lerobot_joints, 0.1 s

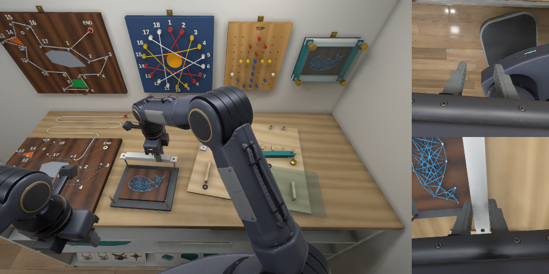R joints -33 57 -13 70 -8 62 -41, 542 15 99, 0 1 -100, 94 -35 0, 23. L joints -17 -13 3 129 -19 72 7, 253 201 221, 0 0 -100, -34 -94 0, 40. Torso joints 510. Base. Head -16 47. Camera 49 -21 703, 65 -19 -73, -28 -96 0
{"right_j1.pos": -32.7, "right_j2.pos": 56.6, "right_j3.pos": -13.1, "right_j4.pos": 70.5, "right_j5.pos": -7.8, "right_j6.pos": 61.9, "right_j7.pos": -40.6, "right_grip.pos": 21, "left_j1.pos": -16.6, "left_j2.pos": -12.7, "left_j3.pos": 3.3, "left_j4.pos": 129.1, "left_j5.pos": -19.1, "left_j6.pos": 71.7, "left_j7.pos": 7.4, "left_grip.pos": 37, "t1.pos": 510.0, "forward.pos": 0.0, "left.pos": 0.0, "turn_left.pos": 0.0, "pan.pos": -16.4, "tilt.pos": 47.1}

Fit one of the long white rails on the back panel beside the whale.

{"right_j1.pos": -32.5, "right_j2.pos": 57.1, "right_j3.pos": -13.0, "right_j4.pos": 71.1, "right_j5.pos": -7.8, "right_j6.pos": 60.8, "right_j7.pos": -40.5, "right_grip.pos": 11, "left_j1.pos": -16.6, "left_j2.pos": -12.7, "left_j3.pos": 3.3, "left_j4.pos": 129.1, "left_j5.pos": -19.1, "left_j6.pos": 71.7, "left_j7.pos": 7.4, "left_grip.pos": 37, "t1.pos": 510.0, "forward.pos": 0.0, "left.pos": -0.1, "turn_left.pos": 0.0, "pan.pos": -16.4, "tilt.pos": 47.1}
